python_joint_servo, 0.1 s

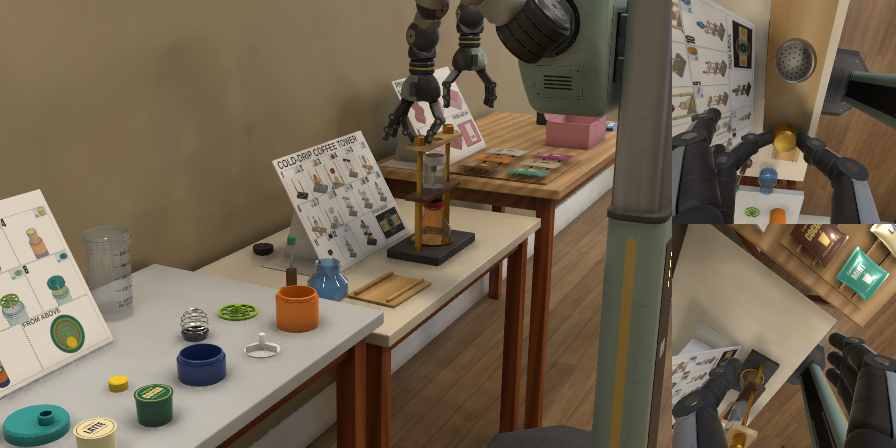R joints 134 65 -135 114 -79 14 -85, 450 -397 330, -1 0 -100, -79 -62 0, 100, tips 0 -59 145, 23 58 147, 0 58 147, -23 57 147. L joints 136 -4 -134 117 -31 23 -153, 412 -5 306, 1 1 -100, -100 -4 -1, 21, tips 0 21 145, 23 -77 145, 0 -18 146, -23 -77 145. Torso joints 792. Base. Camera -486 1948 732, 48 -83 -29, -87 -50 -1
right.servo_j([2.330, 1.134, -2.358, 1.995, -1.381, 0.241, -1.475])
right.gripper.move(0.100)
right.move_thumb(0.000, -0.059, 0.145)
right.move_index(0.023, 0.058, 0.147)
right.move_middle(0.000, 0.058, 0.147)
right.move_ring(-0.023, 0.057, 0.147)
left.servo_j([2.378, -0.073, -2.340, 2.048, -0.542, 0.408, -2.667])
left.gripper.move(0.021)
left.move_thumb(0.000, 0.021, 0.145)
left.move_index(0.023, -0.077, 0.145)
left.move_middle(0.000, -0.018, 0.146)
left.move_ring(-0.023, -0.077, 0.145)
torso.move(0.792)
base.move(0.000, 0.000, 0.000)

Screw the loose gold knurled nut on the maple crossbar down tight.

right.servo_j([2.330, 1.134, -2.358, 1.994, -1.380, 0.241, -1.476])
right.move_ring(-0.023, 0.058, 0.147)
left.servo_j([2.377, -0.074, -2.338, 2.043, -0.543, 0.411, -2.661])
left.gripper.move(0.007)
left.move_thumb(0.000, 0.013, 0.142)
left.move_index(0.023, -0.078, 0.145)
left.move_middle(0.000, -0.006, 0.141)
left.move_ring(-0.023, -0.078, 0.145)
